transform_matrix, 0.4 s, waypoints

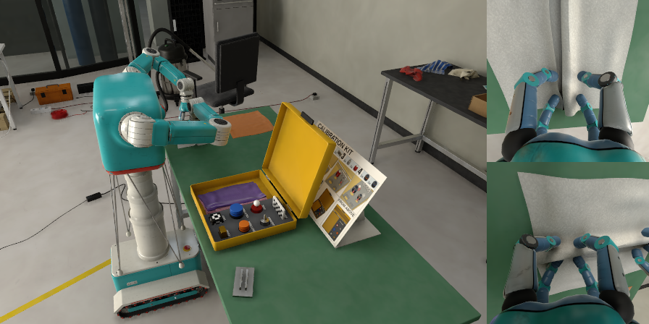R 301 125 14, -7 24 -97, 71 69 12, 31, tips 0 -23 121, 20 0 120, 0 21 120, -19 0 119. L 302 281 18, -6 -24 -97, -69 -69 21, 44, tips 0 28 123, 28 0 123, 0 -29 122, -28 0 123. Base. Camera 38 -1480 952, 26 79 -56, 95 -31 -1
right matrix: -0.697 0.714 -0.068 0.301 0.684 0.690 0.238 0.125 0.217 0.119 -0.969 0.014; gripper: 0.031; thumb: 0.000 -0.023 0.121; index: 0.020 0.000 0.120; middle: 0.000 0.021 0.120; ring: -0.019 0.000 0.119
left matrix: 0.720 -0.691 -0.061 0.302 -0.683 -0.691 -0.236 0.281 0.121 0.212 -0.970 0.018; gripper: 0.044; thumb: 0.000 0.028 0.123; index: 0.028 0.000 0.123; middle: 0.000 -0.029 0.122; ring: -0.028 0.000 0.123
base: 0.000 0.000 0.000

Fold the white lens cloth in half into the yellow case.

right matrix: -0.696 0.715 -0.068 0.300 0.684 0.689 0.240 0.123 0.218 0.120 -0.968 0.012; gripper: 0.023; thumb: 0.000 -0.024 0.123; index: 0.021 0.000 0.123; middle: 0.000 0.022 0.123; ring: -0.020 0.000 0.123
left matrix: 0.724 -0.687 -0.069 0.298 -0.680 -0.693 -0.238 0.284 0.116 0.219 -0.969 0.015; gripper: 0.034; thumb: 0.000 0.023 0.123; index: 0.022 0.000 0.123; middle: 0.000 -0.024 0.123; ring: -0.022 0.000 0.123
